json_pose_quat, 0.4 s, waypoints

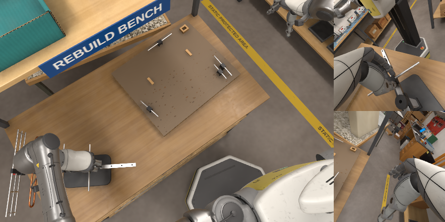R 632 -296 276, 0 0 -100, 100 0 0, 104, tips 9 -10 133, 25 112 135, 7 113 135, -11 113 131. L 414 587 169, 2 2 -100, 34 94 3, 12, tips 16 -36 134, 26 -65 135, 7 -65 135, -11 -46 60. Base. Camera 231 357 1098, 28 -12 -95, -39 -92 0
{"right": {"position": [0.632, -0.296, 0.276], "rotation": [0.000, -0.707, -0.707, 0.001], "gripper": 0.104, "thumb": [0.009, -0.010, 0.133], "index": [0.025, 0.112, 0.135], "middle": [0.007, 0.113, 0.135], "ring": [-0.011, 0.113, 0.131]}, "left": {"position": [0.414, 0.587, 0.169], "rotation": [0.007, 0.173, 0.985, 0.012], "gripper": 0.012, "thumb": [0.016, -0.036, 0.134], "index": [0.026, -0.065, 0.135], "middle": [0.007, -0.065, 0.135], "ring": [-0.011, -0.046, 0.060]}, "base": [0.000, 0.000, 0.000]}

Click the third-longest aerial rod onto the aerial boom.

{"left": {"position": [0.414, 0.586, 0.155], "gripper": 0.000, "thumb": [0.014, -0.058, 0.126], "index": [0.024, -0.053, 0.131], "middle": [0.006, -0.054, 0.131]}}
